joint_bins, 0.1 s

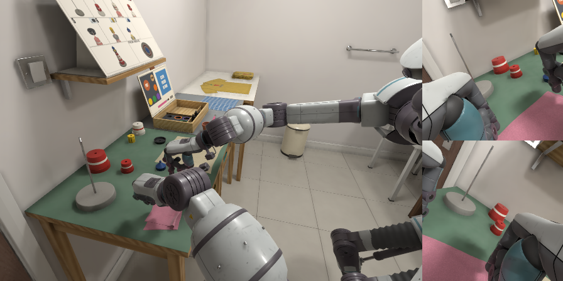R joints 107 21 -73 94 24 -81 68, 894 62 841, 26 -1 -96, 96 1 26, 0, tips 29 54 100, 26 59 153, 8 55 93. L joints 85 46 -40 98 53 -58 30, 893 231 843, 20 -27 -94, -96 15 -24, 0, tips 30 -54 100, 26 -59 154, 8 -54 93. Torso joints 284. Base. Camera 611 691 1359, 19 -85 -49, -97 -24 3

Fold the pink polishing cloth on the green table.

128 126 128 125 128 129 128 0 128 128 128 128 128 128 128 128 128 127 133 126 133 118 127 135 0 128 128 128 128 128 128 128 128 128 128 128 128 128
